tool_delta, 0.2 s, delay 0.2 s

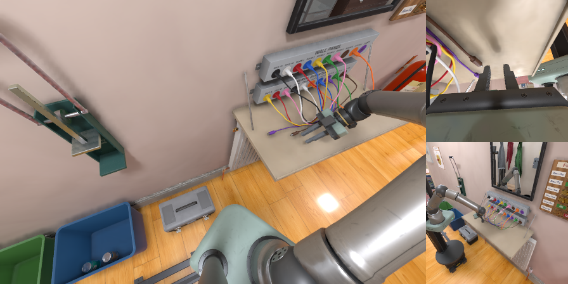R 387 554 362, -63 77 -13, 20 0 -98, 25. Camera 1475, 0 85 52, 100 0 0

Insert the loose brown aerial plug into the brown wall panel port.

R498471511500500500500
